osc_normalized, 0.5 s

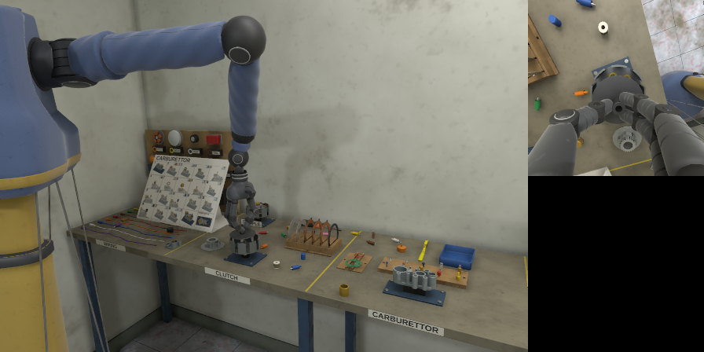R 172 -732 129, 1 -1 -100, -50 87 -1, 9, tips 0 -16 176, 15 15 178, -15 16 178. Base. Camera -1207 -715 632, 97 -7 -22, -9 -100 -4

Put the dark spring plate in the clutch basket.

[-0.053, -0.040, -0.071, 0.000, 0.000, 0.000, 1.00, 0.000, 0.000, 0.000, 0.000, 0.000, 0.000, 0.000, 0.000, 0.000, 0.000, 0.000, 0.001]
